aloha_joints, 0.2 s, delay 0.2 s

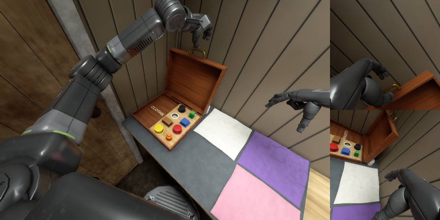R joints 68 70 -48 110 88 -75 2, 451 -300 1101, 0 0 -100, 82 57 0, 96, tips 15 -12 123, 23 106 124, 6 106 125, -10 40 70, -21 39 62. L joints 89 27 -60 84 53 -59 30, 642 44 1247, 45 -22 -87, -77 40 -50, 42, tips 15 -19 124, 24 -76 125, 7 -75 125, -10 -41 66, -21 -39 59. Torso joints 341. Base. Head 18 48. Camera 73 23 1431, 62 21 -75, 31 -95 -1
[1.549, 0.464, -1.052, 1.474, 0.927, -1.025, 0.522, 0.44, 0.015, -0.019, 0.124, 0.024, -0.076, 0.125, 0.007, -0.075, 0.125, -0.010, -0.041, 0.066, -0.021, -0.039, 0.059, 1.182, 1.215, -0.834, 1.920, 1.531, -1.308, 0.043, 1.00, 0.015, -0.012, 0.123, 0.023, 0.106, 0.124, 0.006, 0.106, 0.125, -0.010, 0.040, 0.070, -0.021, 0.039, 0.062, 0.341, 0.000, 0.000, 0.000, 0.316, 0.839]

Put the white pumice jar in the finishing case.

[1.553, 0.450, -1.053, 1.427, 0.947, -1.017, 0.486, 0.32, 0.015, -0.024, 0.124, 0.024, -0.069, 0.125, 0.007, -0.070, 0.125, -0.010, -0.041, 0.066, -0.021, -0.040, 0.059, 1.172, 1.173, -0.847, 1.889, 1.517, -1.295, 0.013, 0.76, 0.015, 0.004, 0.124, 0.024, 0.088, 0.125, 0.006, 0.092, 0.125, -0.010, 0.040, 0.067, -0.021, 0.039, 0.059, 0.341, 0.000, 0.000, 0.000, 0.316, 0.839]
